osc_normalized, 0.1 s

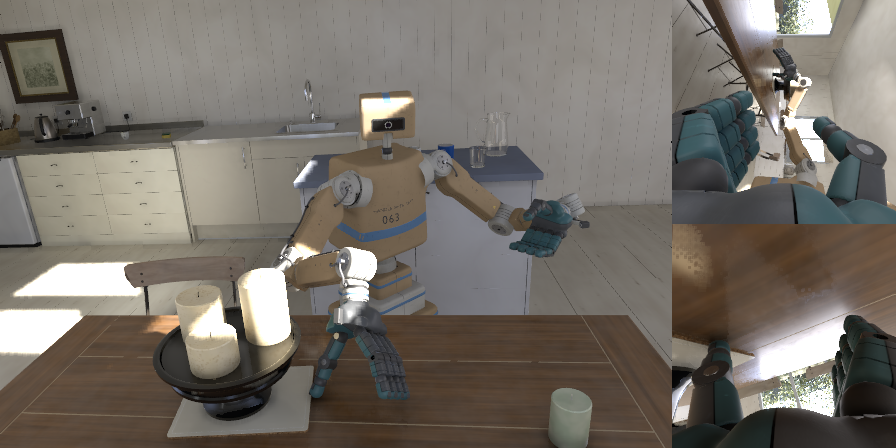R 667 -661 49, 45 -45 -77, 87 42 27, 156, tips 0 -96 181, 43 94 183, 14 94 183, -14 94 183, -43 94 183. L 564 121 140, 7 -100 -5, 2 -5 100, 84, tips 0 57 180, 43 -53 184, 14 -53 184, -14 -53 184, -43 -53 184. Camera 1375 -1186 736, -76 55 -34, 61 79 -7

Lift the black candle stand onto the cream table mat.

[-0.022, -0.030, -0.001, 0.000, 0.000, 0.000, -1.00, 0.000, 0.000, 0.000, 0.000, 0.000, 0.000, 0.000, 0.000, 0.000, 0.000, 0.000, 0.000, 0.000, 0.000, 0.000, 0.000, -0.004, 0.001, 0.000, 0.000, 0.000, -0.07, 0.000, 0.000, 0.000, 0.000, 0.000, 0.000, 0.000, 0.000, 0.000, 0.000, 0.000, 0.000, 0.000, 0.000, 0.000]
